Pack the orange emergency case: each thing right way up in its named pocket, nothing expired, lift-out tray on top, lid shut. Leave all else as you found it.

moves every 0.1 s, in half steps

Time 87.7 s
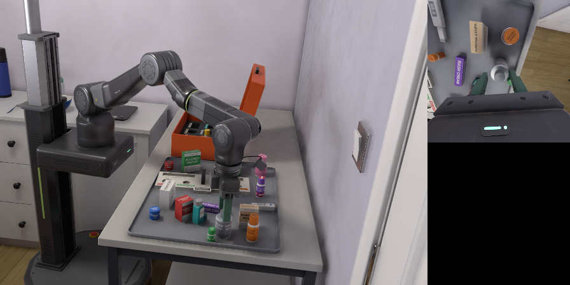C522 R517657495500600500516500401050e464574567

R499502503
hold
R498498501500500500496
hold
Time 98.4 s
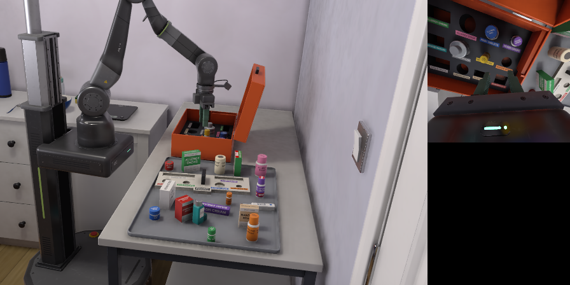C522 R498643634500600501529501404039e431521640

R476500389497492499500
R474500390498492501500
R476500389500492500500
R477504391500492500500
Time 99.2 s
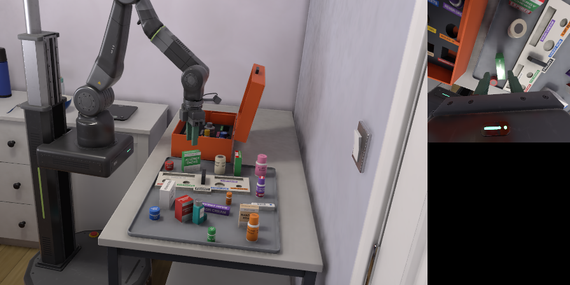C522 R489646593500600501542501409039e432521624

R498526488
R500516500
hold
hold
hold
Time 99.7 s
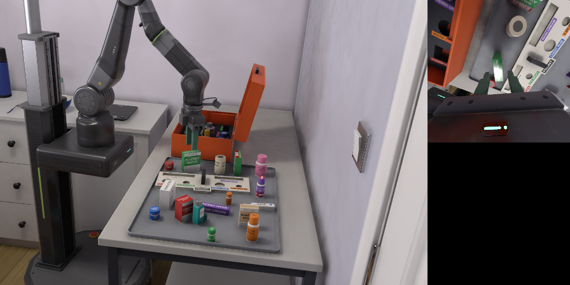C522 R489649592500600500543500410039e434522623

hold
R499500503
hold
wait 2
R498514501
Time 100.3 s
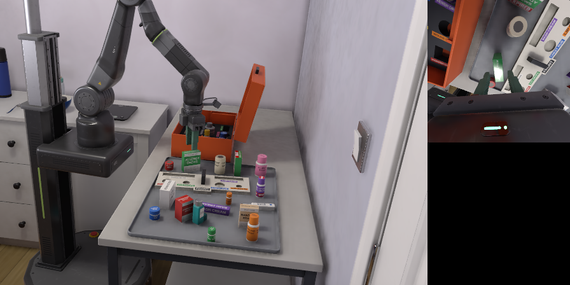C522 R489649593500600500543500410039e434522623

R498530504
R498538504
R498538501
R500534500
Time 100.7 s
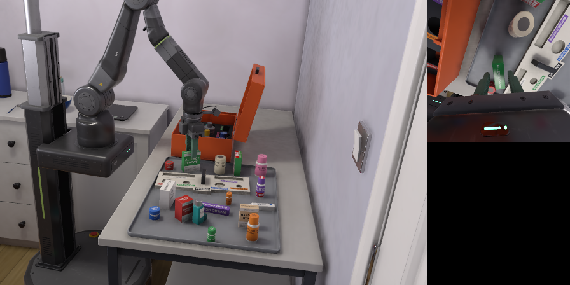C522 R489658593500600500543500410039e440525622

R500528500
R498514501
hold
hold
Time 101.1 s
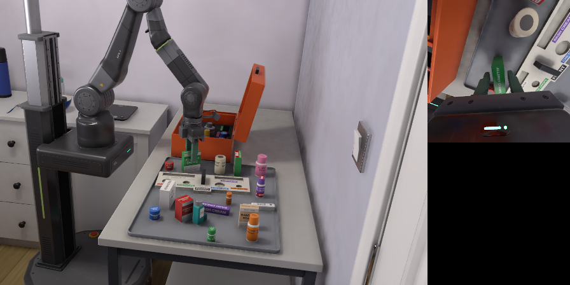C522 R489661593500600500543500410039e443526621

R498500501500500500497
hold
hold
hold
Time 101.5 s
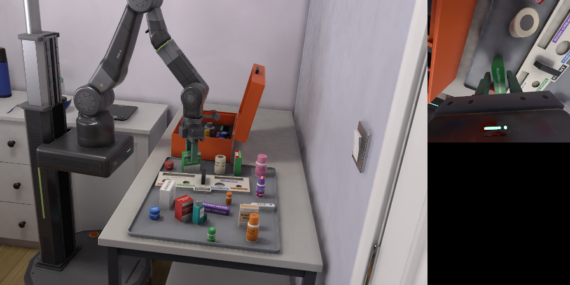C522 R489661593500600500543500410036e443527621

R498498501500500500497
hold
R498498501500500500497
hold
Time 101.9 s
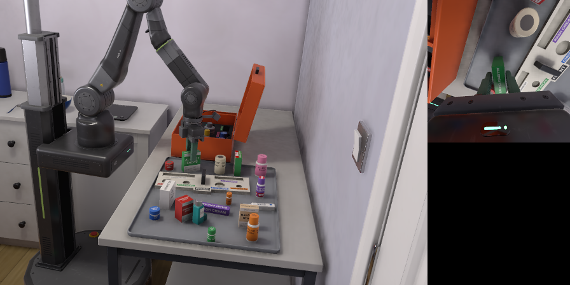C522 R489661593500600500543500410030e443527621

R497498499499500498497
hold
R498500501500500500497
hold
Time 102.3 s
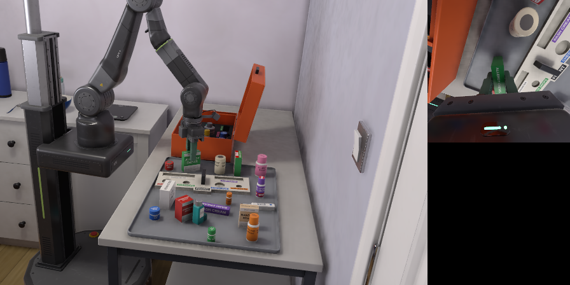C522 R489661593500600500543500410024e443526621

R498500501500500500497
hold
hold
R498498501500500500497
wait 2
R500480500
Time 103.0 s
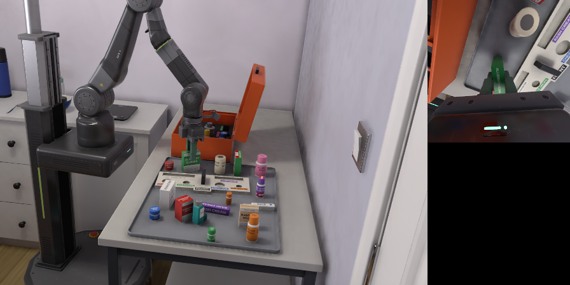C522 R489660593500600500543500410022e443526621

R500458500500496500500
R499430507500488500500
R503410517500478500500
R512406537500470500500
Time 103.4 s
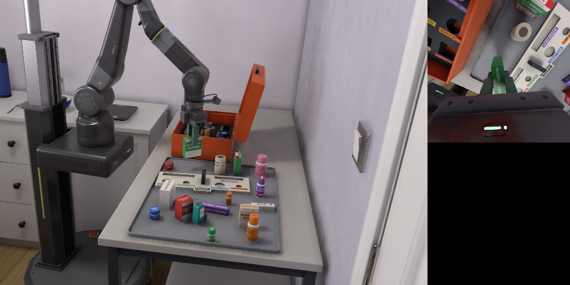C522 R490644596500600500553500415022e433521624

R520416555500468500500
R525434573500468500500
R531452586500470500500
R535470593500472500500
